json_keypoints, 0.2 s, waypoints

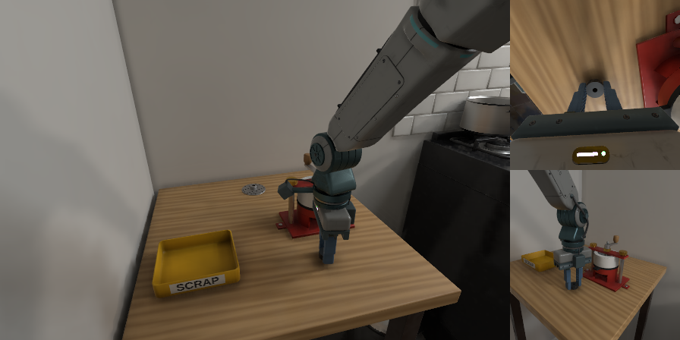R 520 -68 21, 0 0 -100, 97 -24 0, 29. Camera 123 159 407, 90 -18 -41, -22 -98 -4
{"arm": {"points": [520.2, -67.7, 141.0, 496.2, -62.1, 21.1, 543.5, -74.0, 21.0]}}

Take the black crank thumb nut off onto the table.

{"arm": {"points": [520.7, -67.7, 135.5, 500.7, -63.3, 15.5, 540.2, -73.0, 15.4]}}
